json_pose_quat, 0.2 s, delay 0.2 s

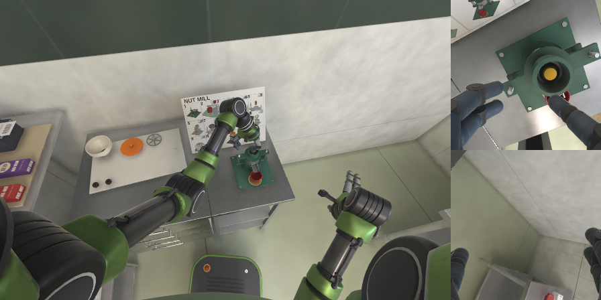R 388 -392 246, 69 -38 -62, 55 -30 78, 126, tips 0 -75 146, 12 74 147, -12 74 147. L 602 -56 180, 2 1 -100, -26 -97 -1, 50, tips 0 34 146, 12 -33 147, -12 -33 146. Base. Camera 104 2 918, 54 4 -84, 7 -100 0
{"right": {"position": [0.388, -0.392, 0.246], "rotation": [0.374, 0.775, 0.459, 0.221], "gripper": 0.126, "thumb": [0.000, -0.075, 0.146], "index": [0.012, 0.074, 0.147], "middle": [-0.012, 0.074, 0.147]}, "left": {"position": [0.602, -0.056, 0.180], "rotation": [0.005, -0.992, 0.129, -0.008], "gripper": 0.050, "thumb": [0.000, 0.034, 0.146], "index": [0.012, -0.033, 0.147], "middle": [-0.012, -0.033, 0.146]}, "base": [0.000, 0.000, 0.000]}

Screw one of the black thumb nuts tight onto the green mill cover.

{"right": {"position": [0.388, -0.391, 0.247]}, "left": {"position": [0.579, 0.050, 0.182], "rotation": [0.003, -0.993, 0.120, -0.004], "gripper": 0.038, "thumb": [0.000, 0.029, 0.145], "index": [0.012, -0.029, 0.147], "middle": [-0.012, -0.029, 0.146]}}
